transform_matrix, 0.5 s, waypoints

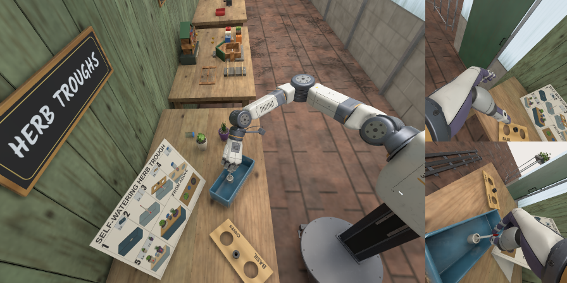R 518 -444 111, 31 -5 -95, 44 89 10, 0, tips 15 36 125, 16 56 126, 7 44 67, -10 41 60, -22 41 54. L 559 158 314, 51 -77 -39, -80 -59 11, 96, tips 15 12 123, 21 -106 124, 4 -106 125, -13 -107 122, -28 -104 102. Camera 724 -16 859, -20 -62 -76, -91 40 -8
right matrix: -0.843 0.436 0.314 0.518 0.444 0.895 -0.051 -0.444 -0.304 0.096 -0.948 0.111; gripper: 0.000; thumb: 0.015 0.036 0.125; index: 0.016 0.056 0.126; middle: 0.007 0.044 0.067; ring: -0.010 0.041 0.060; little: -0.022 0.041 0.054
left matrix: 0.312 -0.802 0.509 0.559 -0.254 -0.587 -0.769 0.158 0.916 0.110 -0.387 0.314; gripper: 0.096; thumb: 0.015 0.012 0.123; index: 0.021 -0.106 0.124; middle: 0.004 -0.106 0.125; ring: -0.013 -0.107 0.122; little: -0.028 -0.104 0.102

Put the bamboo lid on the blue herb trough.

right matrix: -0.843 0.436 0.315 0.518 0.444 0.895 -0.051 -0.444 -0.304 0.096 -0.948 0.113; gripper: 0.009; thumb: 0.015 0.029 0.125; index: 0.015 0.065 0.126; middle: 0.007 0.045 0.071; ring: -0.010 0.041 0.063; little: -0.021 0.040 0.058
left matrix: 0.312 -0.801 0.511 0.559 -0.253 -0.588 -0.768 0.158 0.916 0.110 -0.387 0.314
